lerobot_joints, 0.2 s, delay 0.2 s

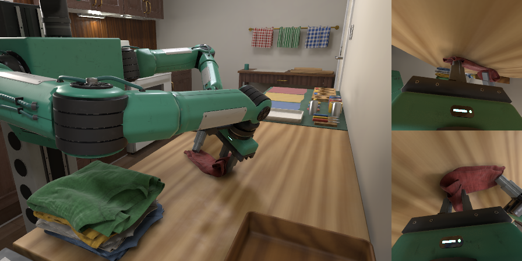R joints 88 10 -94 79 -67 82 5, 547 82 20, -36 20 -91, -80 45 41, 22. L joints 99 68 -121 129 -58 31 -58, 420 159 19, 1 -77 -64, 100 1 0, 0. Torso joints 502. Base. Camera 773 -576 352, -41 85 -32, 90 43 -1
{"right_j1.pos": 87.6, "right_j2.pos": 9.8, "right_j3.pos": -94.2, "right_j4.pos": 78.5, "right_j5.pos": -67.4, "right_j6.pos": 81.8, "right_j7.pos": 5.3, "right_grip.pos": 20, "left_j1.pos": 99.5, "left_j2.pos": 68.2, "left_j3.pos": -120.9, "left_j4.pos": 128.8, "left_j5.pos": -57.8, "left_j6.pos": 31.3, "left_j7.pos": -57.9, "left_grip.pos": 0, "t1.pos": 502.4, "forward.pos": 0.0, "left.pos": 0.0, "turn_left.pos": 0.0}

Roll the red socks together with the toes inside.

{"right_j1.pos": 88.8, "right_j2.pos": 9.5, "right_j3.pos": -95.2, "right_j4.pos": 80.3, "right_j5.pos": -69.6, "right_j6.pos": 80.9, "right_j7.pos": 7.5, "right_grip.pos": 18, "left_j1.pos": 99.5, "left_j2.pos": 68.1, "left_j3.pos": -121.0, "left_j4.pos": 128.9, "left_j5.pos": -57.9, "left_j6.pos": 31.3, "left_j7.pos": -57.7, "left_grip.pos": 0, "t1.pos": 502.2, "forward.pos": 0.1, "left.pos": 0.1, "turn_left.pos": 0.0}
